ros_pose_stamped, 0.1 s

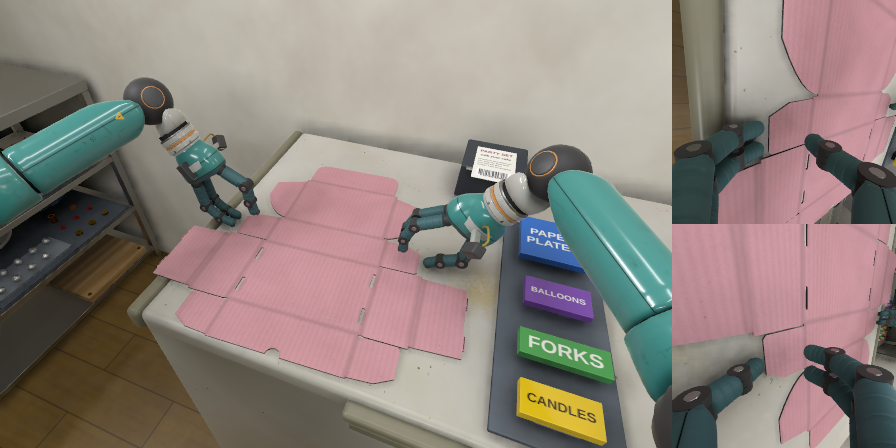R 648 -149 812, -1 62 -79, -1 79 62, 38, tips 0 -28 145, 12 27 146, -12 27 146. L 645 180 809, 0 -55 -84, 1 -84 55, 39, tips 0 29 145, 12 -27 146, -12 -27 146. Base. Camera 193 -158 1269, 70 24 -68, 32 -95 0
right_pose: {position: {x: 0.6477, y: -0.1494, z: 0.8117}, orientation: {x: 0.006, y: -0.946, z: -0.325, w: 0.003}}
right_gripper: {position: 0.0379}
right_thumb: {thumb_x: 0.0000, thumb_y: -0.0279, thumb_z: 0.1450}
right_index: {index_x: 0.0115, index_y: 0.0272, index_z: 0.1464}
right_middle: {middle_x: -0.0115, middle_y: 0.0272, middle_z: 0.1464}
left_pose: {position: {x: 0.6446, y: 0.1803, z: 0.8091}, orientation: {x: 0.958, y: 0.007, z: -0.002, w: 0.286}}
left_gripper: {position: 0.0389}
left_thumb: {thumb_x: 0.0000, thumb_y: 0.0289, thumb_z: 0.1451}
left_index: {index_x: 0.0115, index_y: -0.0271, index_z: 0.1463}
left_middle: {middle_x: -0.0115, middle_y: -0.0271, middle_z: 0.1463}
base: {forward: 0.0000, left: 0.0000, turn_left: 0.000}

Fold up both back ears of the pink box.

right_pose: {position: {x: 0.6477, y: -0.1452, z: 0.8096}, orientation: {x: 0.006, y: -0.946, z: -0.326, w: 0.003}}
right_gripper: {position: 0.0403}
right_thumb: {thumb_x: 0.0000, thumb_y: -0.0296, thumb_z: 0.1457}
right_index: {index_x: 0.0115, index_y: 0.0275, index_z: 0.1464}
right_middle: {middle_x: -0.0115, middle_y: 0.0275, middle_z: 0.1464}
left_pose: {position: {x: 0.6452, y: 0.1761, z: 0.8070}, orientation: {x: 0.958, y: 0.007, z: -0.002, w: 0.286}}
left_gripper: {position: 0.0397}
left_thumb: {thumb_x: 0.0000, thumb_y: 0.0292, thumb_z: 0.1451}
left_index: {index_x: 0.0115, index_y: -0.0282, index_z: 0.1461}
left_middle: {middle_x: -0.0115, middle_y: -0.0282, middle_z: 0.1461}
base: {forward: 0.0000, left: -0.0002, turn_left: 0.000}
